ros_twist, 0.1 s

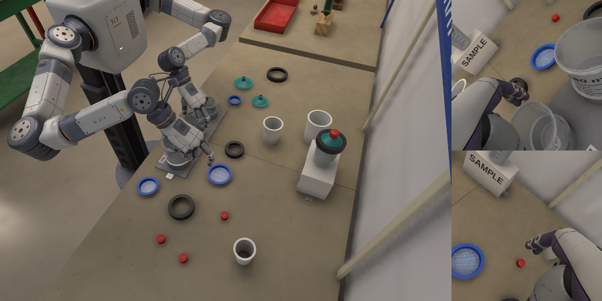R 580 -350 1093, 0 0 -100, 100 0 0, 96, tips 15 -10 124, 24 104 125, 6 104 126, -10 40 66, -21 39 60. L 466 -140 1000, 0 -1 -100, -94 34 0, 93, tips 15 8 124, 24 -100 126, 6 -100 125, -10 -41 59, -22 -40 54. Base. Camera 867 -770 1731, -25 57 -78, 92 39 -1

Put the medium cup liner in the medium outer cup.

right_twist: {linear: {x: 0.000, y: 0.000, z: 0.000}, angular: {x: 0.00, y: 0.00, z: 0.00}}
right_gripper: {position: 0.096}
right_thumb: {thumb_x: 0.000, thumb_y: 0.000, thumb_z: 0.000}
right_index: {index_x: 0.000, index_y: 0.000, index_z: 0.000}
right_middle: {middle_x: 0.000, middle_y: 0.000, middle_z: 0.000}
right_ring: {ring_x: 0.000, ring_y: 0.000, ring_z: 0.000}
right_little: {little_x: 0.000, little_y: 0.000, little_z: 0.000}
left_twist: {linear: {x: 0.031, y: 0.016, z: 0.096}, angular: {x: 0.06, y: -0.02, z: 0.00}}
left_gripper: {position: 0.094}
left_thumb: {thumb_x: 0.000, thumb_y: 0.000, thumb_z: 0.000}
left_index: {index_x: 0.000, index_y: 0.000, index_z: 0.000}
left_middle: {middle_x: 0.000, middle_y: 0.000, middle_z: 0.000}
left_ring: {ring_x: 0.001, ring_y: -0.003, ring_z: 0.018}
left_little: {little_x: 0.000, little_y: 0.000, little_z: 0.000}
cmd_vel: {linear: {x: 0.000, y: 0.000}, angular: {z: 0.00}}
